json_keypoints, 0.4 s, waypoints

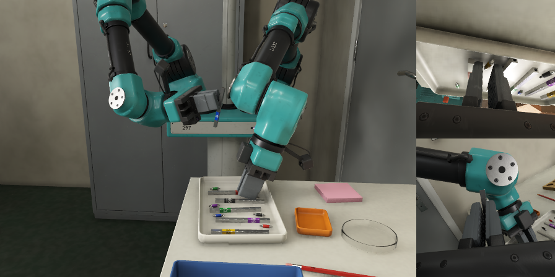R 687 -68 195, 49 84 22, 87 -45 -20, 6. L 783 3 22, 2 -34 -94, 100 4 1, 12. Camera 1480 -79 347, -96 0 -29, 0 100 0
{"right": {"points": [628.1, -169.5, 168.4, 675.8, -62.6, 197.6, 698.2, -74.2, 192.4]}, "left": {"points": [781.0, 44.0, 134.7, 799.1, 3.9, 21.9, 767.3, 2.7, 21.7]}}

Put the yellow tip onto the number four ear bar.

{"right": {"points": [628.1, -169.7, 168.1, 677.7, -63.7, 196.8, 695.4, -72.9, 192.7]}, "left": {"points": [782.0, 44.0, 133.8, 793.7, 3.7, 21.0, 773.7, 3.1, 20.9]}}
